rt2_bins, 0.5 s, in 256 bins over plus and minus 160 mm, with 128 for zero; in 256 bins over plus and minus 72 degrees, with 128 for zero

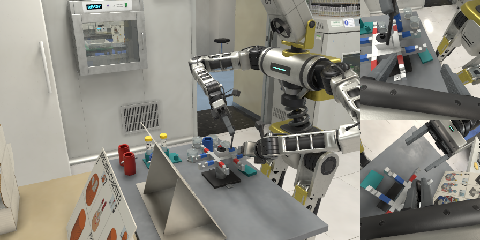R 327 5 206, 0 77 -64, 55 53 64, 5. L 299 112 153, -26 -80 -54, -90 40 -16, 90. Base. Camera 959 1025 722, -35 -86 -36, -92 39 -3

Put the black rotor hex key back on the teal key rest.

0 136 125 134 122 145 98 255 127 129 127 128 128 128 47 128 128 128
